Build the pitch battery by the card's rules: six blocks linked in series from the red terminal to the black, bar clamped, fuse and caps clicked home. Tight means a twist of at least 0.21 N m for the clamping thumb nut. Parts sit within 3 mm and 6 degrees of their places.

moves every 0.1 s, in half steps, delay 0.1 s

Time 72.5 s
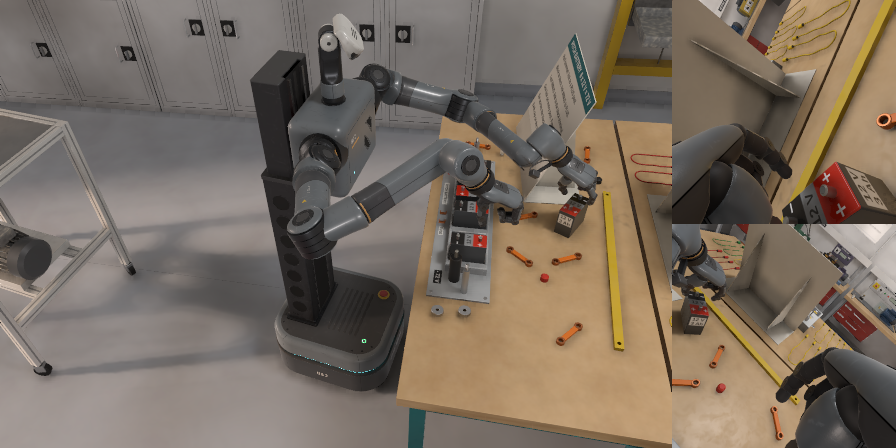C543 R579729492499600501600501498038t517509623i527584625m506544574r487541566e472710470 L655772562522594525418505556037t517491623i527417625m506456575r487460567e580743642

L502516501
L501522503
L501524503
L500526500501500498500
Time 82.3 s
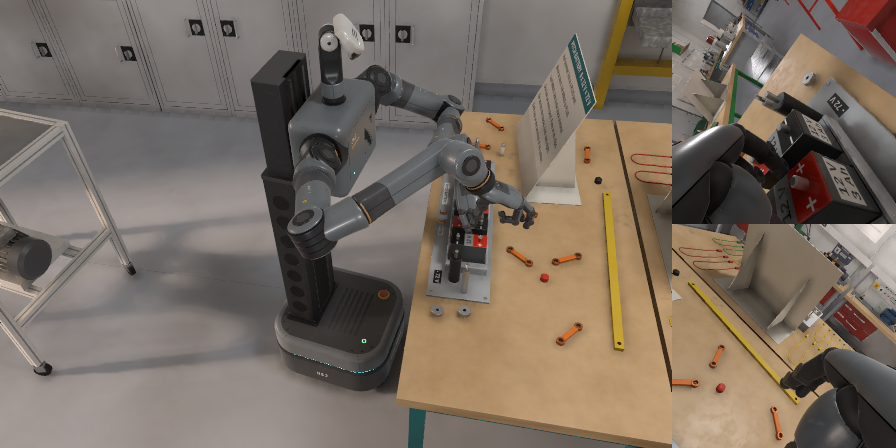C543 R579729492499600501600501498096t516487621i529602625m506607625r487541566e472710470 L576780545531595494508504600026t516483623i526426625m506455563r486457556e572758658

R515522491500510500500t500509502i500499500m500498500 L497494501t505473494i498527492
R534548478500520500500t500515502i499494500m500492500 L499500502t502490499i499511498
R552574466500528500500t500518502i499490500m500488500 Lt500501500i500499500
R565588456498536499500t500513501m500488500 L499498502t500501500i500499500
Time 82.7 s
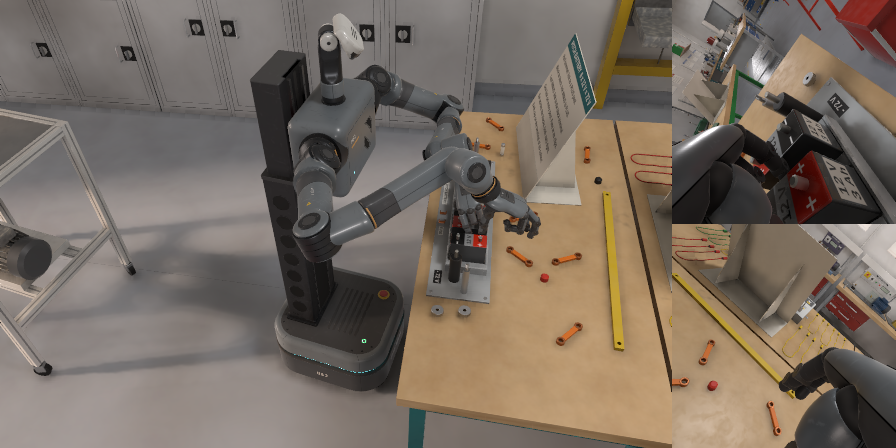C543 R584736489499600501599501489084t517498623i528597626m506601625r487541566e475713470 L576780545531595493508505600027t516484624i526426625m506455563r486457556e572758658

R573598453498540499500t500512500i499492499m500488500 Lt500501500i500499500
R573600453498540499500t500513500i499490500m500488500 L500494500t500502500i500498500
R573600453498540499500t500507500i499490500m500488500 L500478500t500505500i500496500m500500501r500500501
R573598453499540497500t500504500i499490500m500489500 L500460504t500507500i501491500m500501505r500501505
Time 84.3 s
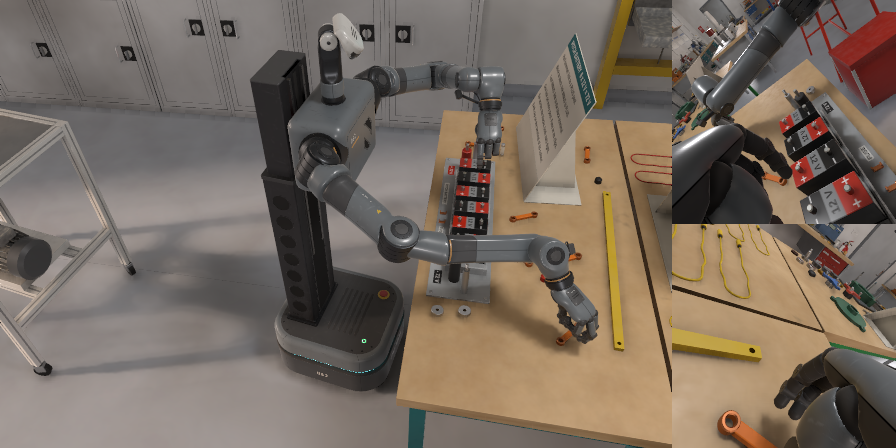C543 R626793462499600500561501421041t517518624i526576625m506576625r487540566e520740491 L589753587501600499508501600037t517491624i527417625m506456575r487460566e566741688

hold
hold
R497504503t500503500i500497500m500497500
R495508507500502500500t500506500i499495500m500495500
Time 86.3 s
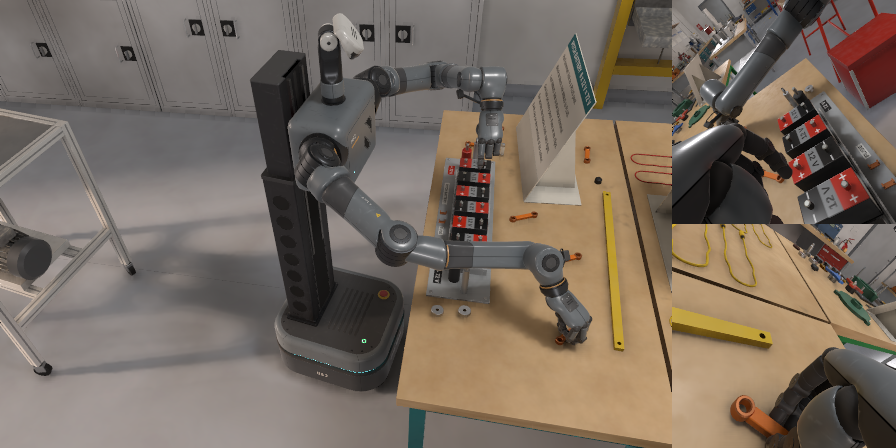C543 R625800463500600500561500421009t517533623i524558625m506558625r487540563e519743492 L589753587500600499508501600037t517491624i527417625m506456575r487460566e565741688

R492456514500496500500i499490497r500500497
R476440540500490500500r500500497
R457436569500480500500e447480451
R445436587499474502500r500501497e438478451
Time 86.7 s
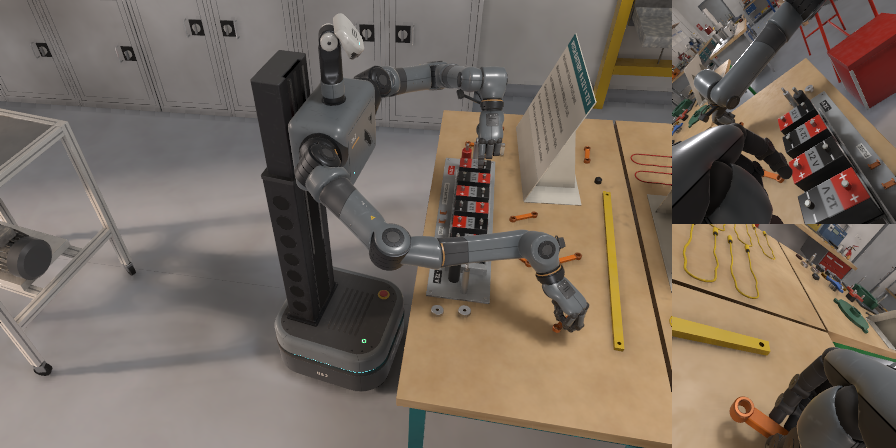C543 R621791469500600500565500424009t517533623i524558625m506558624r487541560e515741487 L589753587500600499508501600037t517491624i527417625m506456575r487460566e565741688

R438440597501472503500e441480459
R436444601502472501500e449482467
R435450603501472503500m500493497r500501499e455482474
R435454605501470503500
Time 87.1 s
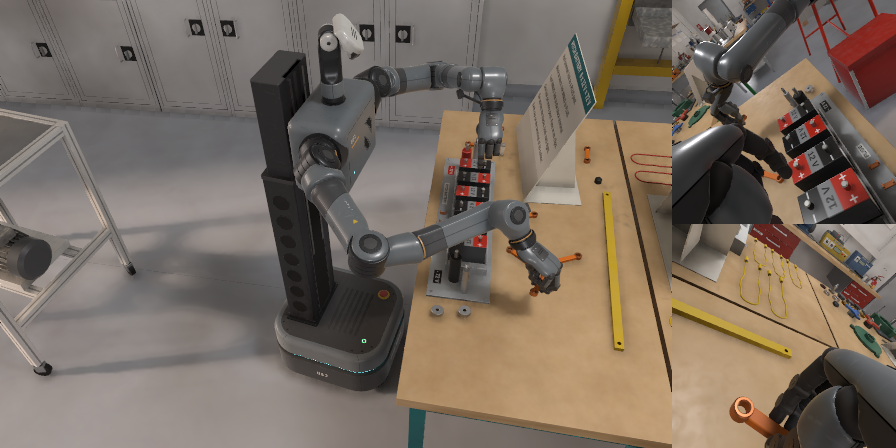C543 R608779489501600500579499439009t517533623i524558625m506558624r487542557e502737478 L589753587500600499508501600037t517491624i527417625m506456575r487460566e565741688

R434456606501468503500
R433460608501468503500
R433466608501470503500
R434476611502470501500e491492496
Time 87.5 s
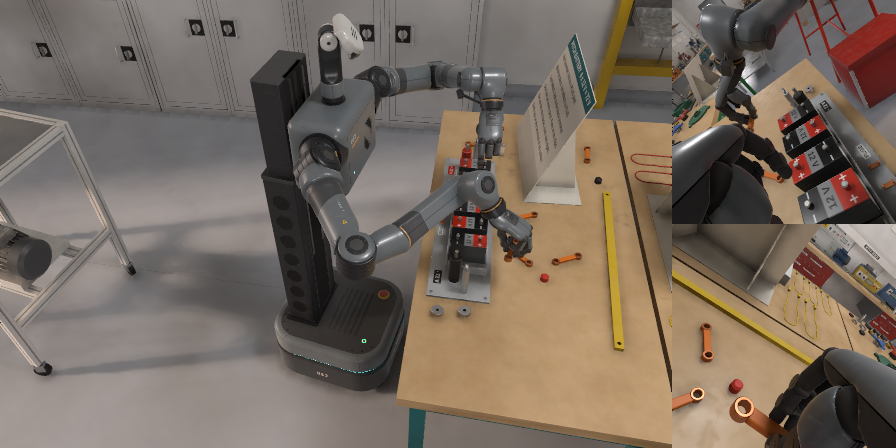C543 R594770512500600499591500458009t517533623i524558625m506558624r486542557e495735474 L589753587500600499508501600037t517491624i527417625m506456575r487460566e566741688

R437486605502470501500e495494498
R449506582501476503500e496504498
R464522556501484503500
R483520530 L500500500
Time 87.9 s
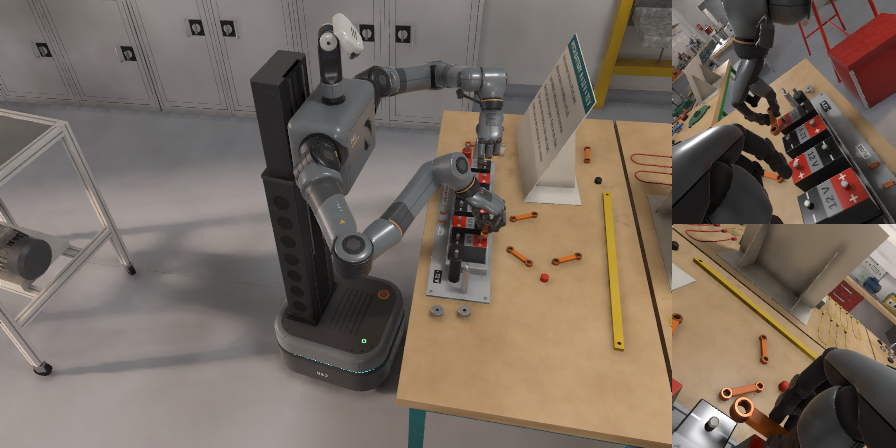C543 R582769531500600499597500476009t517533623i524558625m506558624r486542557e493734474 L589753587500600499508501600037t517491624i527417625m506456575r487460566e565741688

R496510509502496501500
R500502500
hold
hold
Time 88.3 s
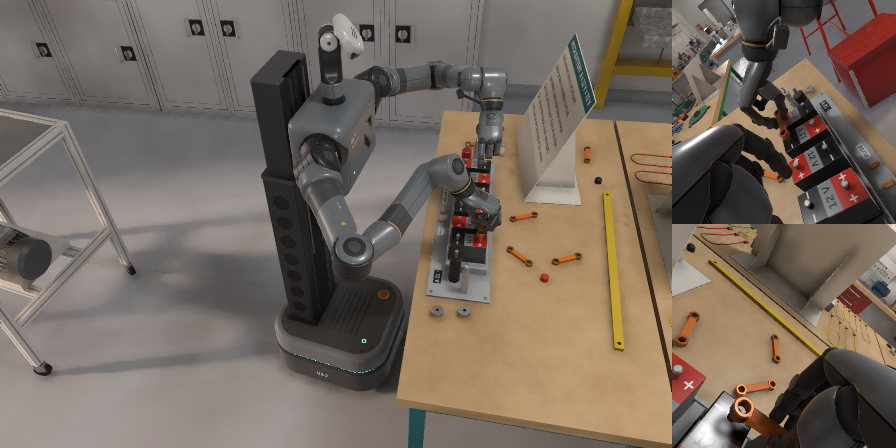C543 R580771534500600500598500479009t517533623i524558625m506558624r486542557e493736474 L589753587500600499508501600037t517491624i527417625m506456575r487460566e565741688

R504504502
R505512502
R504518502
R500518500
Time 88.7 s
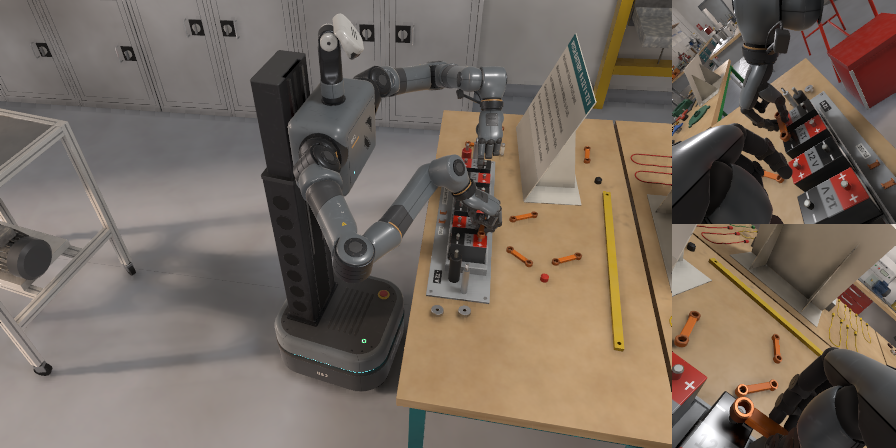C543 R581772534499600500598501479009t517533623i524558625m506558624r486542557e493736474 L589753587500600499508501600037t517491624i527417625m506456575r487460566e565741688

R498518499
R500516500
R500510500
hold
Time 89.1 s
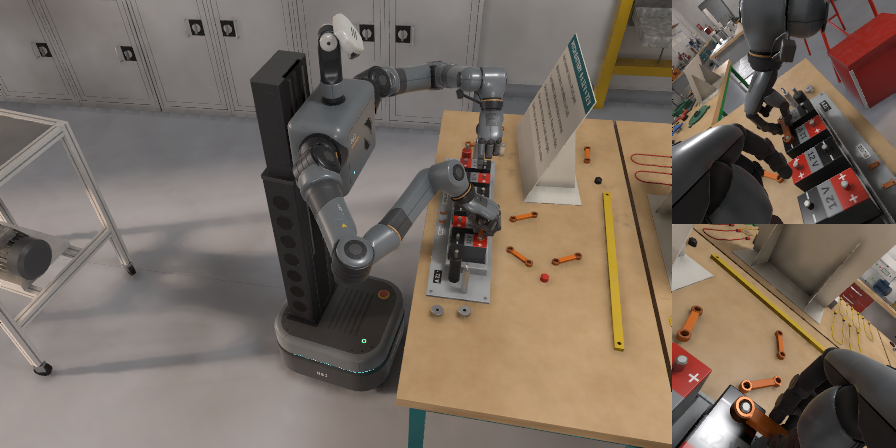C543 R581776534500600500598500479009t516532623i524557625m506558624r486542557e492738474 L589753587500600499508501600037t517491624i527417625m506456575r487460566e565741688

R500502500
hold
Rt502512497i499493498m500495498
Rt501504499i500498499m500498499
R500500500t500499500i500501500m500501500
Rt500499500
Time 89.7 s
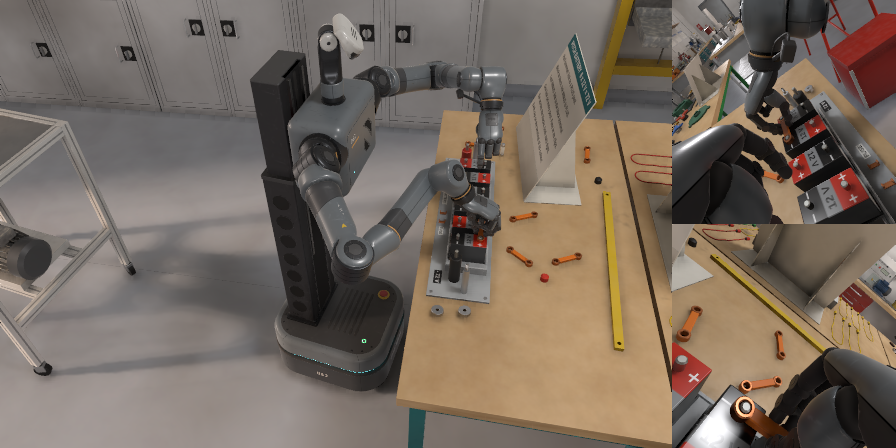C543 R581776534500600500598500479010t516532624i524558625m506558625r486542557e492738474 L589753587500600499508501600037t517491624i527417625m506456575r487460566e565741688

R500498500t500499500i500502500m500502500
Rt500498500i500503500m500503500
R500492500t500495500i501507500m500507500r500499502
R500474500t500490500i501512500m500511500r500499505
R500454500t500488500i501514500m500513500r500498506
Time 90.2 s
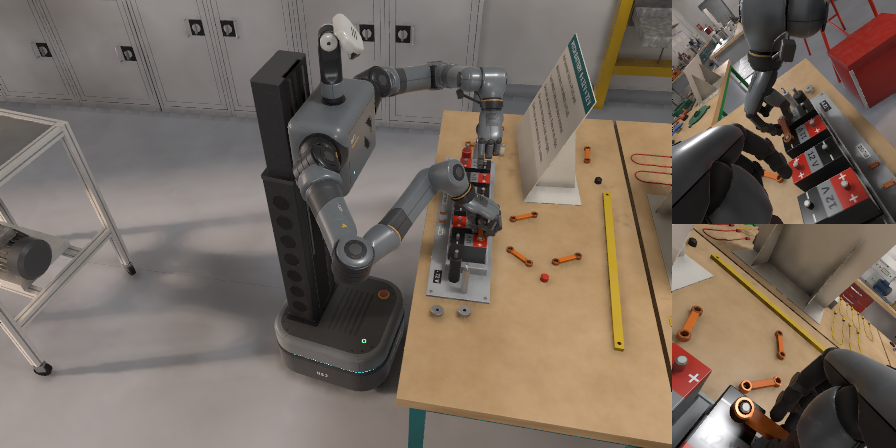C543 R581775534500600500598501479018t516528624i525562625m506563625r487542557e493738474 L589753587500600499508501600037t517491624i527417625m506456575r487460566e565741688

R500444500t500492500m500510500r500499506
R500444500r500499505
R500464500
Rr500500502
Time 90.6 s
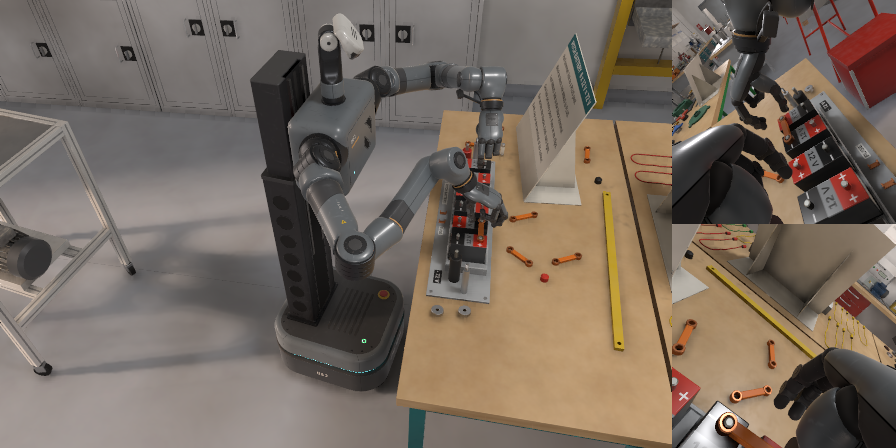C543 R581766534500600500598500479041t516518624i526575625m506575625r487540564e494734474 L589753587500600499508501600037t517491624i527417625m506456575r487460566e565741688

Rt501500500
R500500500
R504500500t500499500i500502500m500502500 L500494500
R528508497500494500500t500493500i501508500m500507500 L500474500500498500500
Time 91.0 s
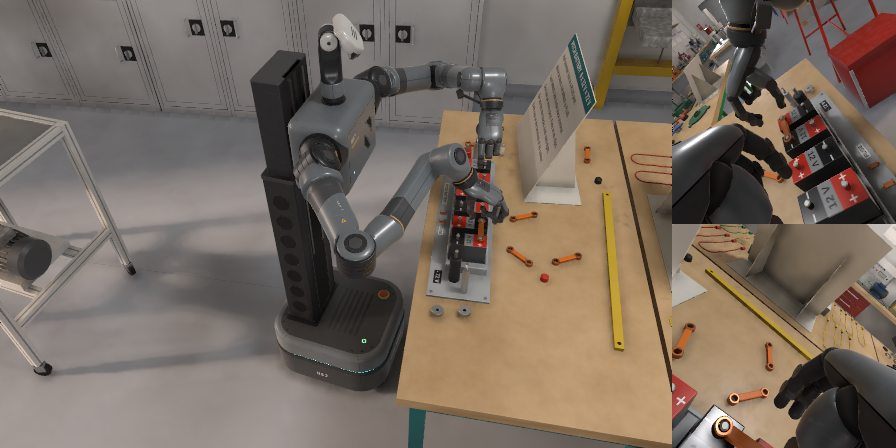C543 R581763534499600500598501479043t517517624i526576625m506576625r487540566e495733474 L589753587500600499508501600037t517491624i527417625m506456575r487460566e565741688

R557516494500488500500t500487500i501513500m500513500e527506512 L500448500500496500500
R590526489500480500500t500484500i502516500m500516500e542506518 L500420500500494500500
R612534488500474500500t500483500i502516500m500517500 L500402500500494500500
R624540486501472498500t500483498i501513499m500517499 L500410500502494501500
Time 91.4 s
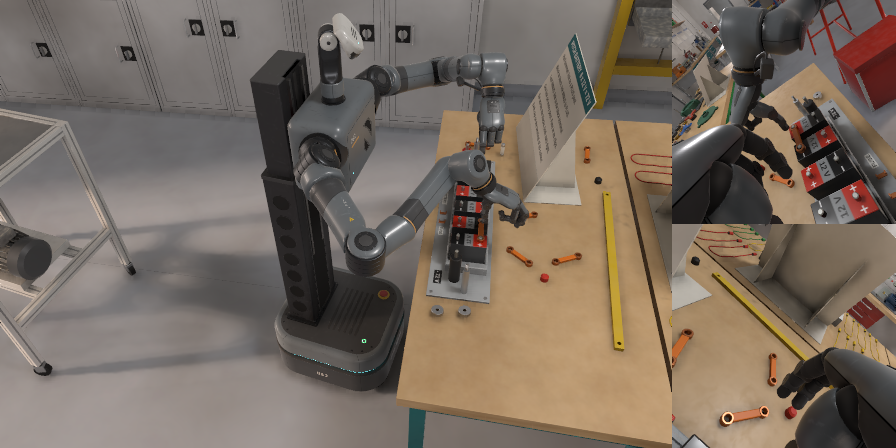C543 R596767532499600500599501490073t517502624i528592625m506592625r487540566e500734477 L589740587500600499505501600037t517491624i527417625m506456575r487460566e568737687

R624544486501472498500t500488498i501508499m500512500 L500434500502496501500
R622548486501472498500i501507498m500507500 L499466502500498500500
R619552487501474498500 L499488502
R614560489499474497500i500502499
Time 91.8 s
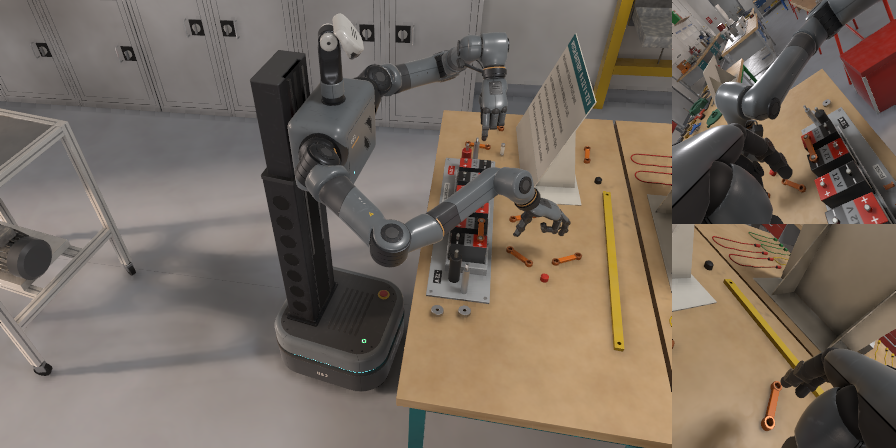C543 R619775530498600500600502508096t516488622i529604624m506606625r487540566e515737486 L589728587500600500502500600037t517491624i527417625m506456575r487460566e572730683

R605566489500476496500
R578566491500484496500
R546558494499490497500
R520536498 L498500499
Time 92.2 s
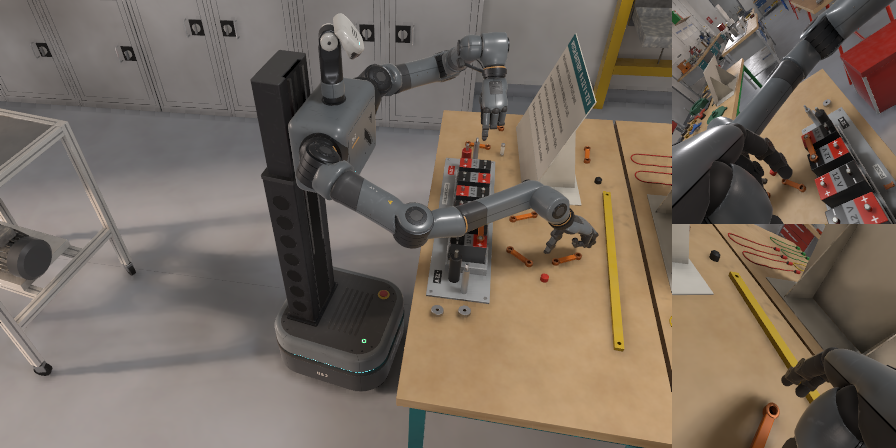C543 R641790528498600500597502525096t517487622i529606623m506607625r487540566e530739502 L589728588500600500502500600037t517491624i527417625m506456575r487460566e572730683

hold
hold
hold
R500506500
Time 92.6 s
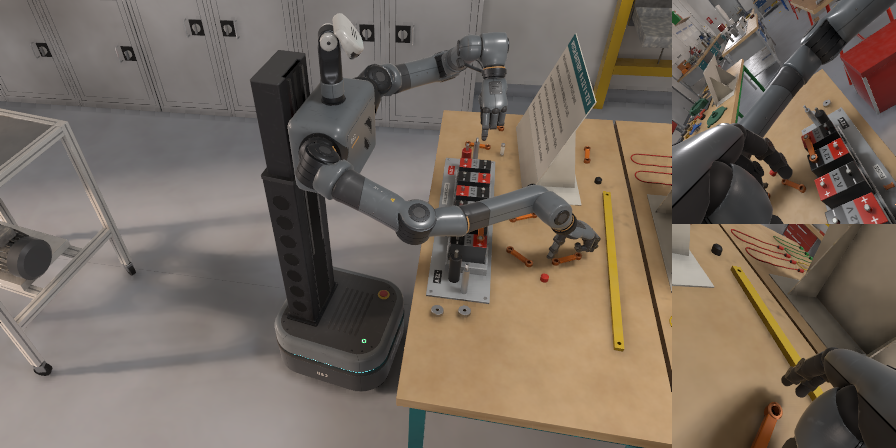C543 R643793528499600500596501527096t517487622i529606623m506607625r487540566e532740506 L589728588500600500502500600037t517491624i527417625m506456575r487460566e572730683

R500512500501500498500
R499516502
R497518501
R497520501
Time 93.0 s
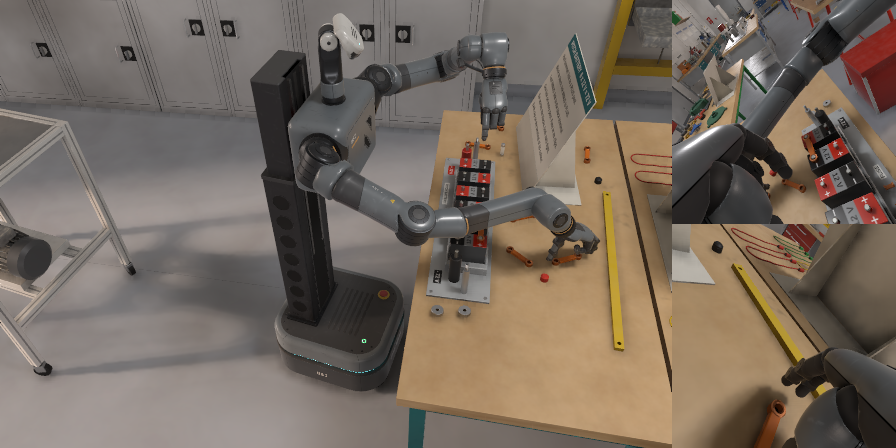C543 R643795528500600500596500527096t517487622i529606623m506607625r487540566e531741506 L589728588500600500502500600037t517491624i527417625m506456575r487460566e572730683

R500520500
R500516500
R500512500
R500506500
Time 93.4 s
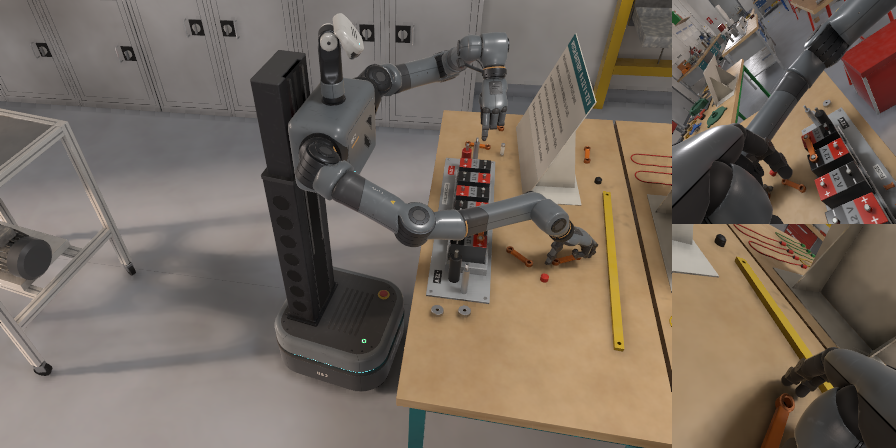C543 R642800528500600500596500526096t517487622i529606623m506607625r487540566e531743507 L589728588500600500502500600037t517491624i527417625m506456575r487460566e572730683

hold
hold
R499502502t500505502i499490502m500494500
Rt500510502i498484502m500489500
R500502500t500511501i499485501m500489500
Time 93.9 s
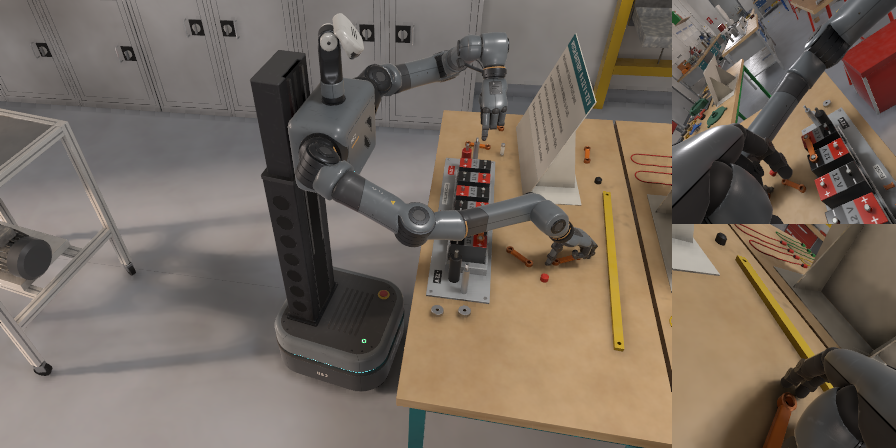C543 R643801528500600500596500527095t517490623i528600625m506604625r487540566e531743507 L589728588500600500502500600037t517491624i527417625m506456575r487460566e572730683

Rt500511501i500496500m500488500
Rt500500501i500502500m500500501
Rt500505501i500499500m500498500r500500498
Rt500511502i500494501m500495500r500500497
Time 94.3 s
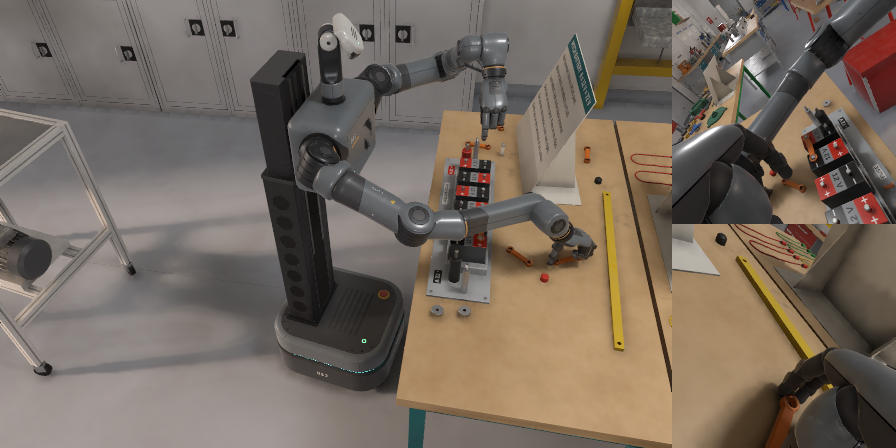C543 R643800528500600500596500527084t516495624i528593625m506597625r487540566e531743508 L589728588500600500502500600037t517491624i527417625m506456575r487460566e572730683

Rt500514503m500494500r500500497
Rt500515502i499492500m500491500r500500497
R498498499r500500497
R496480500t501514502r500500497e497486486
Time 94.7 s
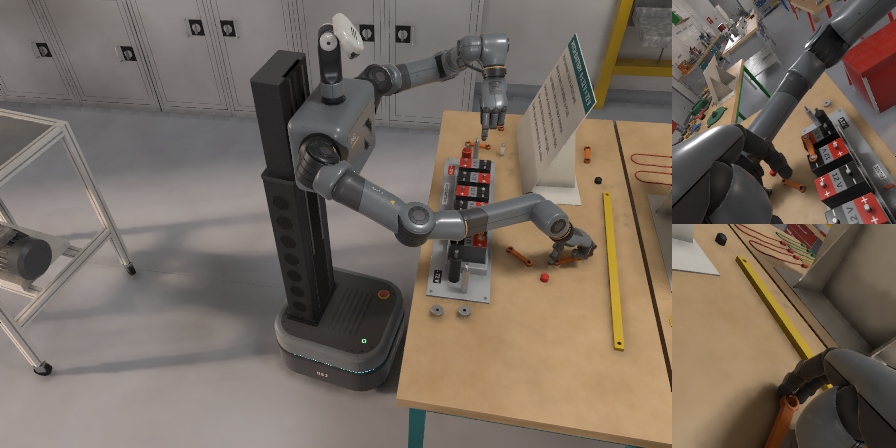C543 R642800528500600500596500527080t516497625i528591625m506597625r487540562e531743507 L589728588500600500502500600037t517491624i527417625m506456575r487460566e572730683

R489456504500496500500r500500497
R462432516500484500500
R433424528500470500500r500501498
R411426533500462500500
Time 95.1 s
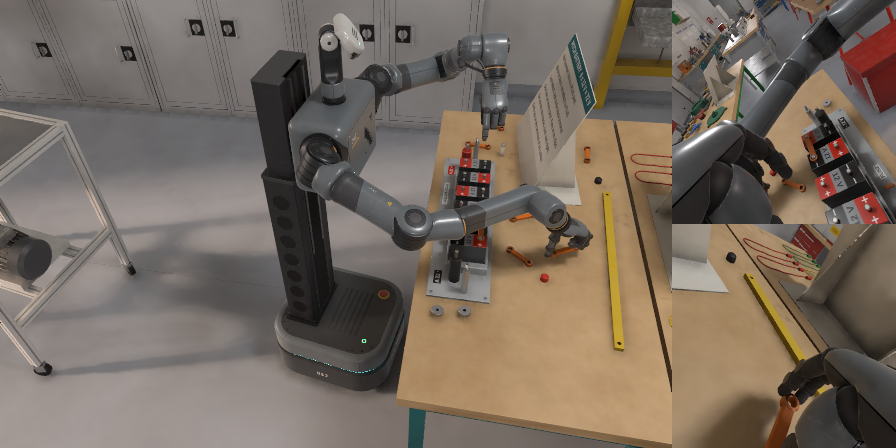C543 R639793529499600500595500531080t516497625i528591625m506596625r487540559e529740502 L589728588500600500502500600037t517491624i527417625m506456575r487460566e572730683

R401434537502458501500
R395444539501454503500r500501499e448480444
R392450542501452503500
R389454543501452503500
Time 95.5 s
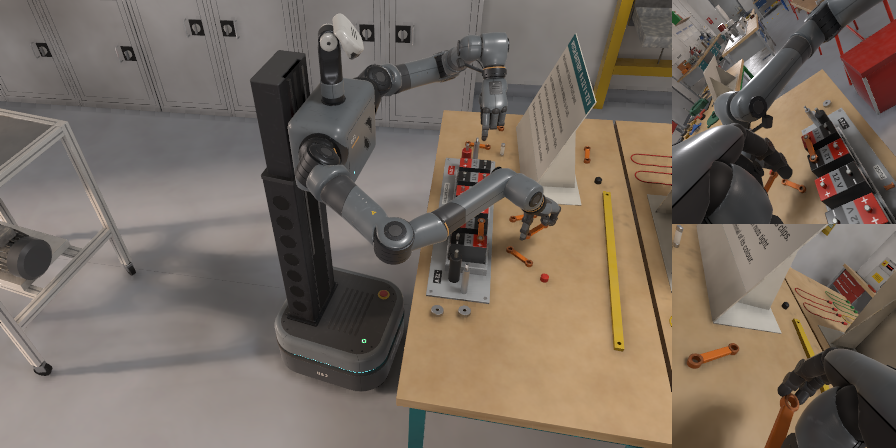C543 R619779537500600500581500558080t516497625i528591625m506596625r487541558e517737488 L589728587500600500502500600037t517491624i527417625m506456575r487460566e572730683

R388458543501452503500r500501499
R388462543501450503500
R387468544501450503500
R386480546501450503500e467492481
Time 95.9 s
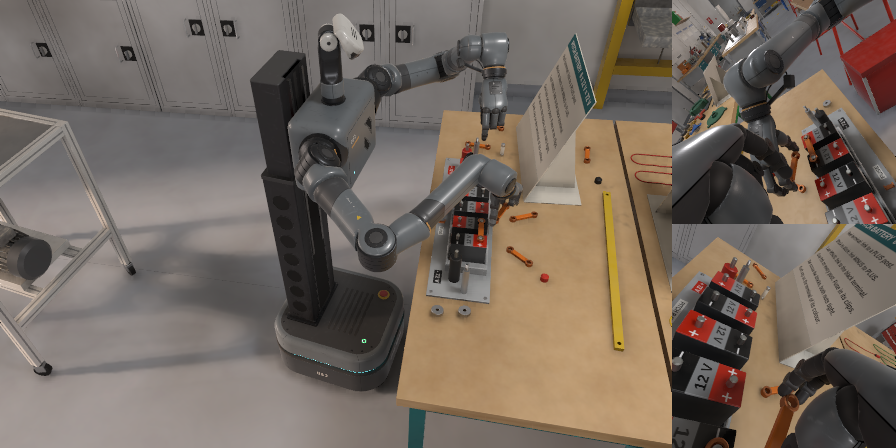C543 R592769547500600500552500585080t516497625i528591625m506596625r486543557e507734480 L589728587500600500502500600037t517491624i527417625m506456575r487460566e572730683

R389492543501452503500e471492485
R416510533501462503500
R445526522501476503500
R474522510501488503500
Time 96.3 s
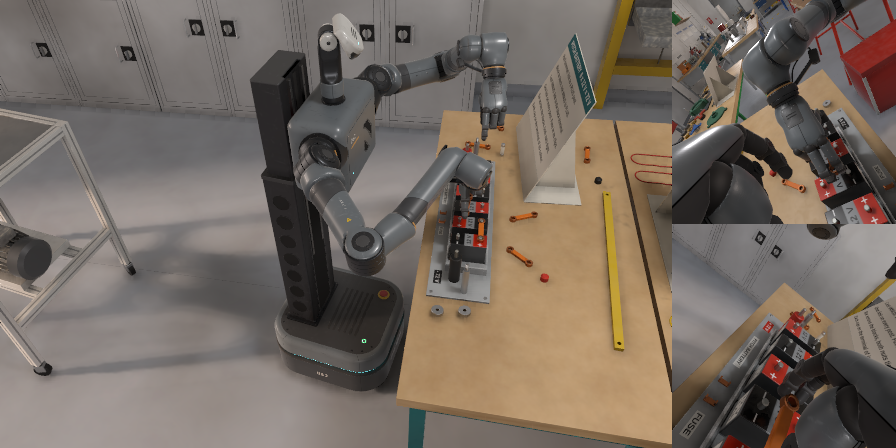C543 R572769555500600500524500597080t516497625i528591625m506596625r486543557e500733476 L588728588500600500502500600037t517491624i527417625m506456575r487460566e572730683

R492508503
hold
hold
hold
hold
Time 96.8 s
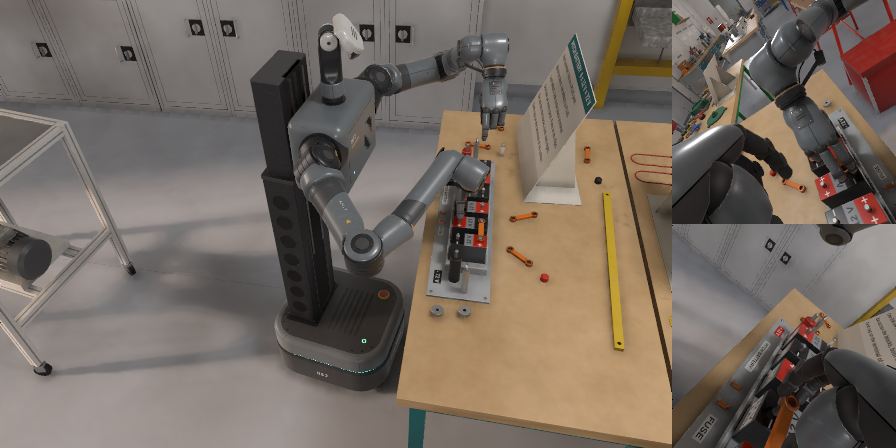C543 R569771556499600500521500598080t516497625i528591625m506596625r486543557e499735476 L589728588500600500502500600037t517491624i527417625m506456575r487460566e572730683

R500506500500496500500
R499514502500492500500
R499518502
R500518500t501513502
R500518500
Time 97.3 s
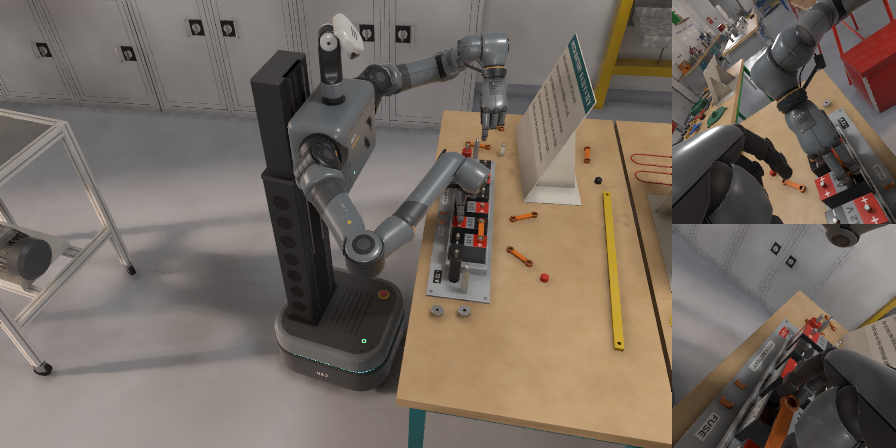C543 R569773556499600500518500598080t516497625i528591625m506596625r486543557e500736477 L589728588500600500502500600037t517491624i527417625m506456575r487460566e572730683

R500518500
R500510500
hold
hold
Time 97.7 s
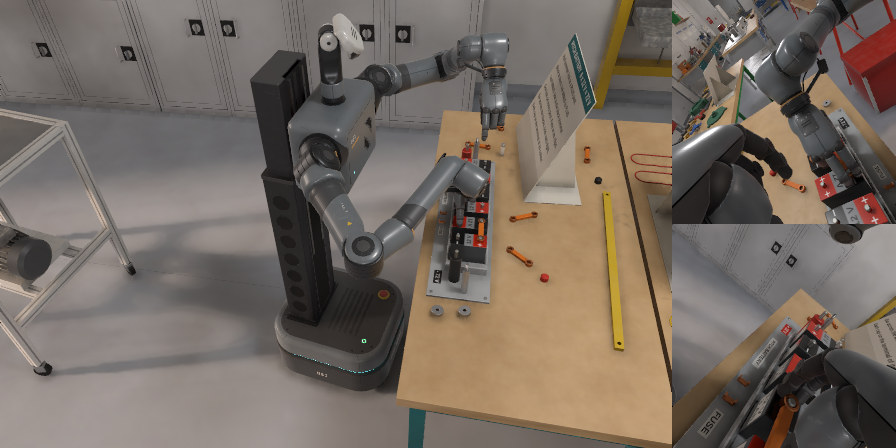C543 R569776556499600501518500598080t517496624i528591625m506595624r486543557e499737477 L589728587500600500502500600037t517491624i527417625m506456575r487460566e572730683

hold
Rt500507501i500497500m500497500 L526496516500482500500
R500502500t500501500i500500501m500500501 L554490532500462500500
R500500500t500499500i500501500m500501500 L581486550500442500500
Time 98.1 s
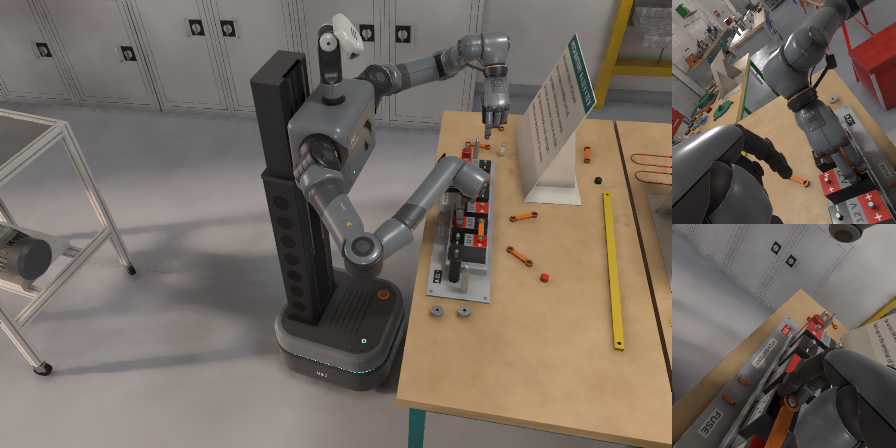C543 R569776556499600501518499598081t517495624i528591625m506595624r486543557e499737477 L592727589500600500493500600037t517491624i527417625m506456575r487460566e571730684

Rt500499500i500501500m500502500 L600488561500428500500
R500500500t500499500i500502500m500503500 L608490567500422500500
R500494500t500498500i500503500m500503500 L606498566500424500500
R503478499t500495499i501509500m500511500r500499504 L584510552501440498500
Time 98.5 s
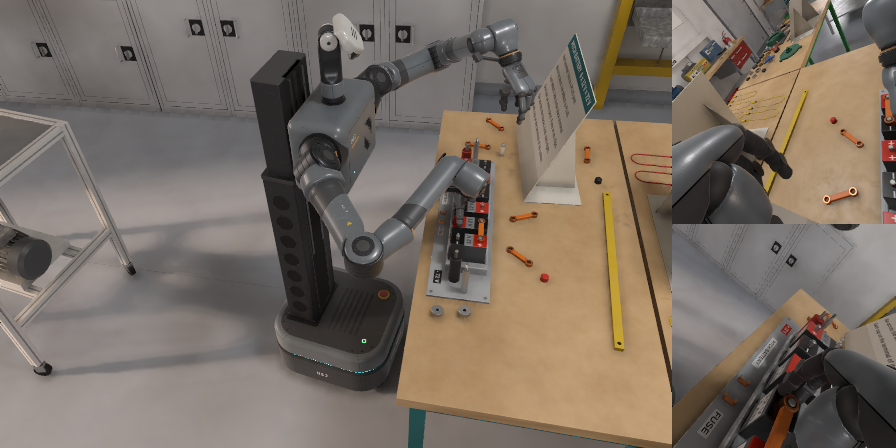C543 R569776556499600500518500598086t516493624i528593625m506598625r486543557e499737477 L613725602499600499444500583037t517491624i527417625m506456575r487460566e566725691

R510460502500506500500i501509500m500509500r500499505 L557520534501458498500
R538452512500524500500t500496499i501506499r500499505 L528516516501478498500
R570456524500544500500i500504499r500499505 L508506506
R597470533500562500500r500499505
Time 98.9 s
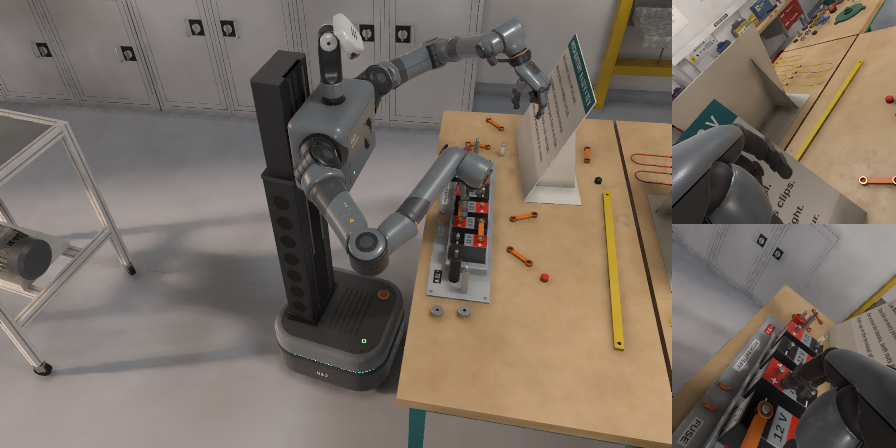C543 R573769557499600500525500597096t516489622i529602625m506607625r487542561e502735477 L623727609499600499425500566037t517491624i527417625m506456575r487460566e565724693

R614486539500572500500 L502502501
R619504541499574497500i500503499
R618520540499574497500t501499500
R610540539499570497500
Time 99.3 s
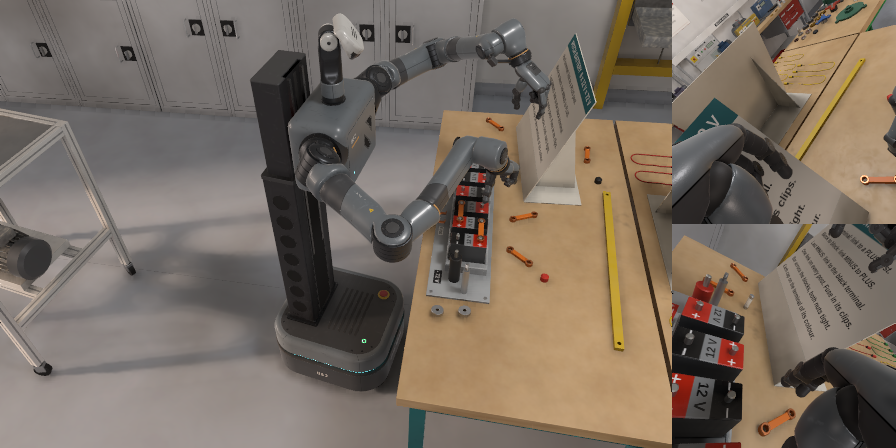C543 R599766565498600500573502569096t516488622i529605624m506607625r487541566e516733486 L624728609500600499425500566037t517491624i527417625m506456575r487460566e564724694

R600558535499564497500
R583582530500554496500
R564598524500542496500e529540559
R537596514500526496500
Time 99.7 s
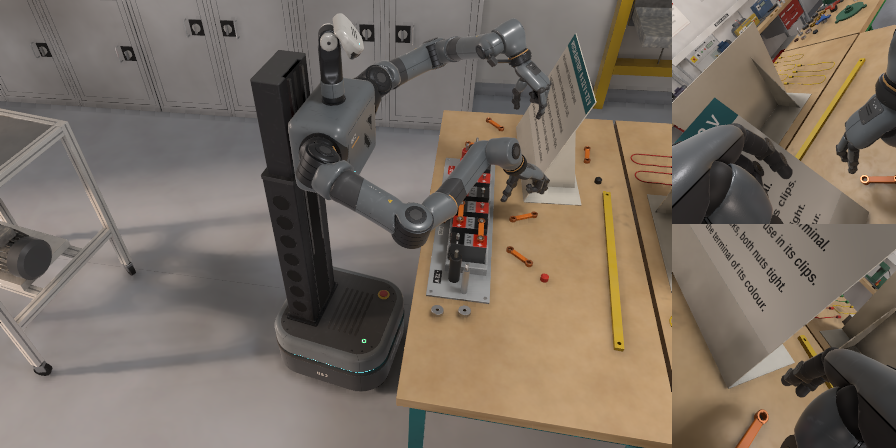C543 R619780573498600500595502531096t517487622i529606623m506607625r487541566e529738501 L624728609500600499425501566037t517491624i527417625m506456575r487460566e564724694

R517578505499512497500
R504548500
hold
R499504502501500498500
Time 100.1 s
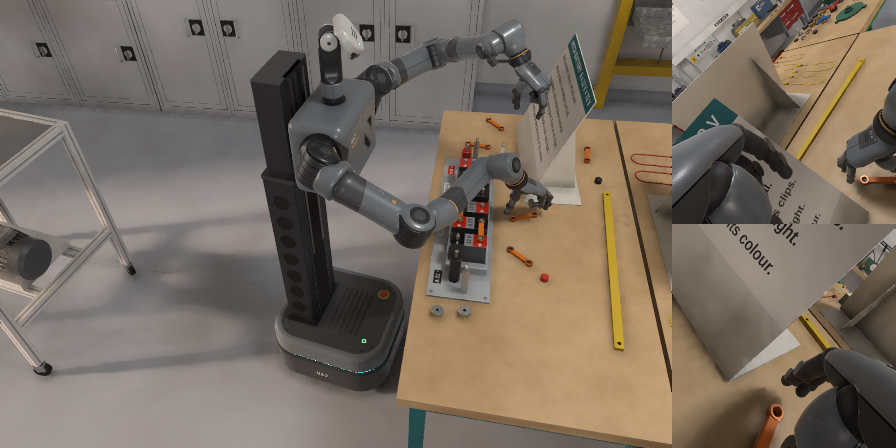C543 R623793574498600500597502523096t517487622i529606623m506607625r487541566e531745508 L624728609500600499425501566037t517491624i527417625m506456575r487460566e564724694

hold
hold
R498504499500502500500
R498510499
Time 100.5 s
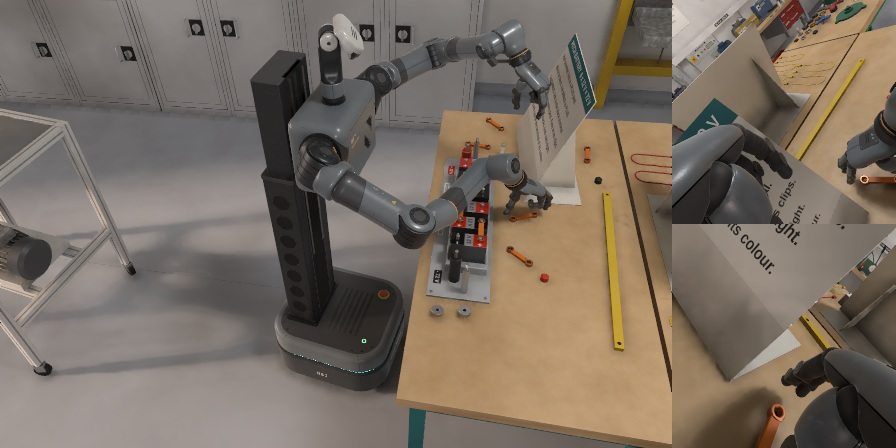C543 R623794574499600500597501523096t517487622i529606623m506607625r487541566e531745508 L624728609500600499425501566037t517491624i527417625m506456575r487460566e564724694

R498516499500502500500
R498518499
R500518500
R500518500
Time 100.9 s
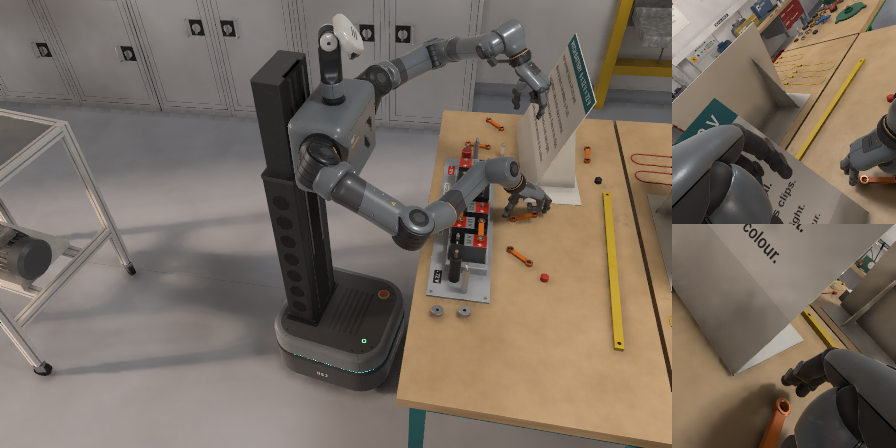C543 R622797574499600500598501521096t517487622i529606623m506607625r487541566e530747508 L624728609500600499425501566037t517491624i527417625m506456575r487460566e564724694

R498516499
R499512497
R501506498
R500502500
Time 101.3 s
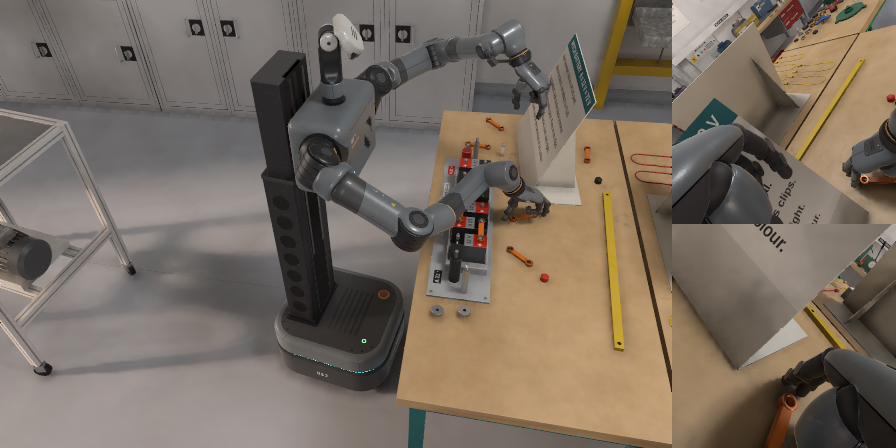C543 R622800574499600500598501521096t517487622i529606623m506607625r487541566e530748508 L624728609500600499425501566037t517491624i527417625m506456575r487460566e564724694

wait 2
R500502500t500507502i499495501m500494500
Rt500513502i499489501m500489500
Rt500514502i499489501m500488500
Rt500510500i499488500m500488500
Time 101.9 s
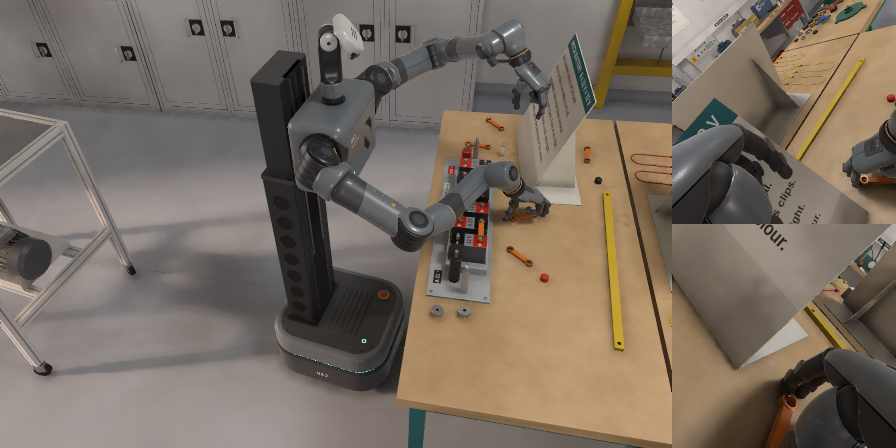C543 R622800574499600500598501521096t517490623i529602624m506605624r487541566e530749509 L624728609500600499425501566037t517491624i527417625m506456575r487460566e565724694

Rt500495500i500501500m500499500
Rt500500501i500498500m500498500
Rt500508502i500496501m500496501r500500497
Rt500515502i500493501m500493500
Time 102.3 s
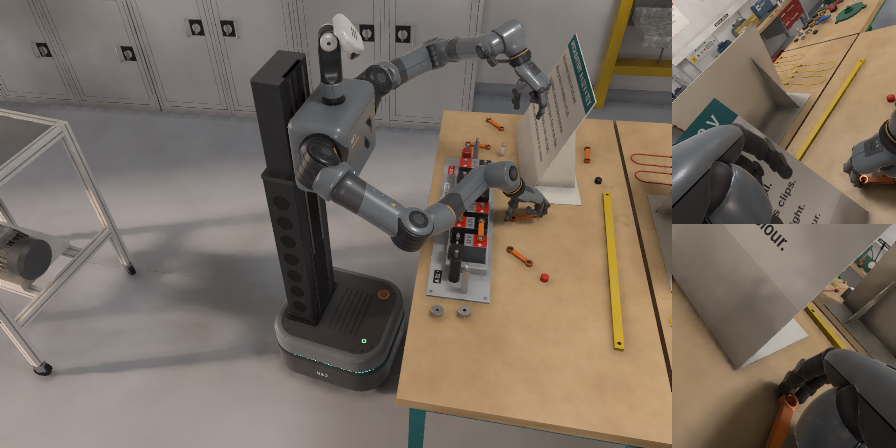C543 R622800574499600500598500521085t517494624i528595625m506597624r487541566e530749509 L624728609500600499425501566037t517491624i527417625m506456575r487460566e564724694

Rt500513502r500500497
R500498500t500512502i499492501m500491500r500500497
R500480500t501512502i499491501m500491500
R497456501r500500497
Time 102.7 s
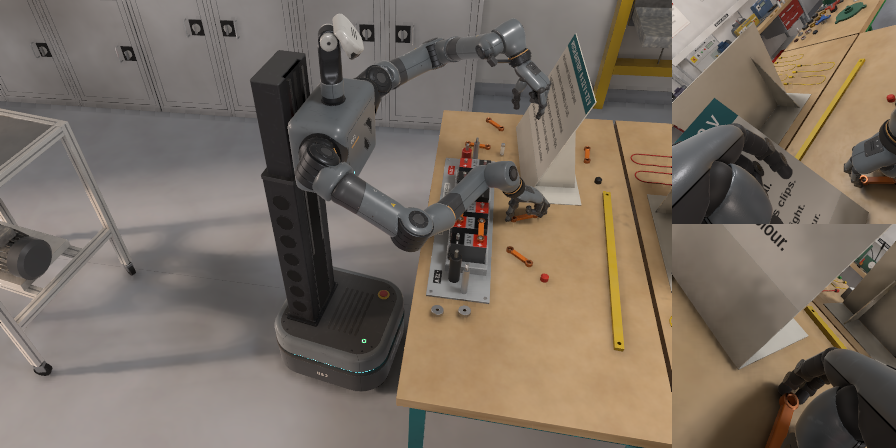C543 R622800574499600500598501521080t517497625i528593625m506596624r487541562e530749509 L624728609500600499425501566037t517491624i527417625m506456575r487460566e564724694

R489426504500494500500t501514502r500500497e505464483
R479406508500484500500e502454475
R461398514500470500500i500493500r500501498e497452468
R441406520500458500500 L498500499
